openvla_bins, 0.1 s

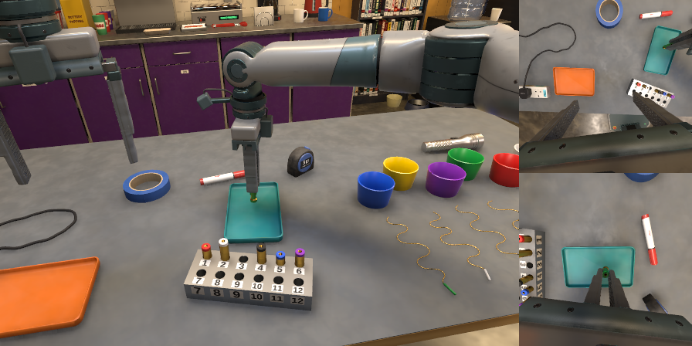R -14 24 741, 4 84 53, 15 -53 83, 15. L -249 -15 462, 4 85 53, 94 -21 27, 128. Camera 481, -4 -84 -53

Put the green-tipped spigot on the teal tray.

128 130 129 128 128 128 1 128 128 128 128 128 128 255
